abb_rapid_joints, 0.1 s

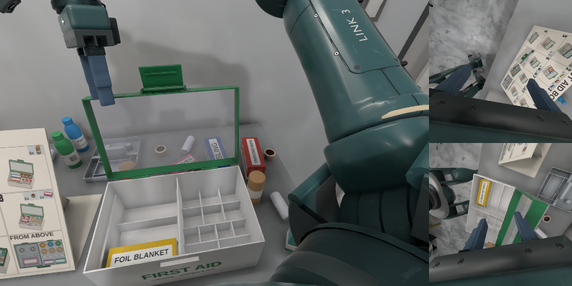R joints 123 25 -108 75 -44 98 -42, 462 -106 324, -24 15 -96, 97 3 -24, 53. L joints 151 49 -132 88 -55 101 -82, 431 334 376, 0 1 -100, 94 -34 0, 110. Torso joints 357. Base. Head -39 41. Camera 95 -53 493, 59 -48 -66, -63 -78 0
T_ROB_R: MoveAbsJ [123.4,24.8,-107.9,75.1,-44.2,98.2,-41.7], vmax, fine, tool0;
T_ROB_R: g_MoveTo 53.1;
T_ROB_L: MoveAbsJ [151.4,48.9,-132.2,87.5,-54.9,101.3,-82.3], vmax, fine, tool0;
T_ROB_L: g_MoveTo 110.0;
Set_torso [356.6];
Set_base [0.0,0.0,0.0];
Set_head [-39.1,41.0];

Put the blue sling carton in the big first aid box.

T_ROB_R: MoveAbsJ [119.2,21.4,-107.8,58.0,-47.1,105.7,-61.8], vmax, fine, tool0;
T_ROB_L: MoveAbsJ [151.4,48.8,-132.2,87.5,-54.9,101.3,-82.3], vmax, fine, tool0;
Set_base [-0.1,0.2,0.0];
Set_head [-39.0,41.0];
